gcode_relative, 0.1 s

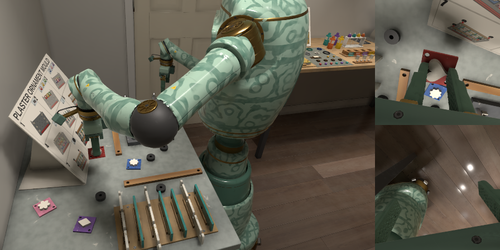R 355 -384 -9, 0 0 -100, 0 -100 0, 110. L 427 322 117, -1 0 -100, 46 -89 0, 27. Base. Camera 109 925 679, 7 -81 -58, -99 -14 8

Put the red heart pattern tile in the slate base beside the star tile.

T2 G91 G1 X-6.3 Y-26.3 Z-0.1 A-0.2 B-0.1 C-9.5 S0.2
